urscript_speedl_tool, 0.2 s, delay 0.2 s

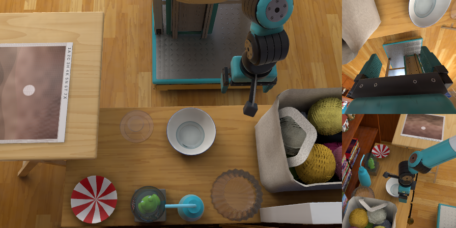R 188 730 319, 0 100 0, -100 0 -2, 94. Camera 1483, 0 95 31, 100 0 0

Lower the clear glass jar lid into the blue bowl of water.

speedl(in_tool([0.022, 0.196, 0.113, 0.01, 0.15, 0.00]), a=5)
rq_move(11)
